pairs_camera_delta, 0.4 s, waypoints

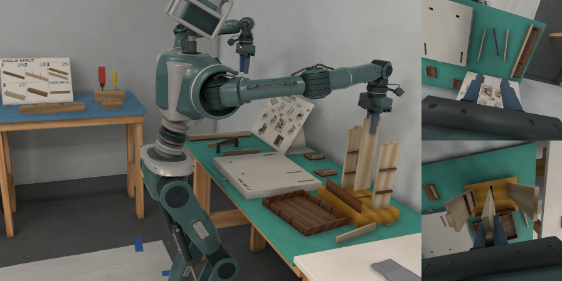R 557 -39 1548, -3 95 32, 40 30 -87, 9. L 155 -327 2071, -4 94 33, -35 -32 88, 36. Base. Camera 744, 3 -95 -32

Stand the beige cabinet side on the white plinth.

R: position x=-75 y=-42 z=-2 rotation rx=+0.8 ry=-22.0 rz=-7.8 grip=-9 | L: position x=+0 y=+0 z=+0 rotation rx=+0.0 ry=-0.1 rz=+0.0 | base forward=+0 left=+0 turn_left=+0.0
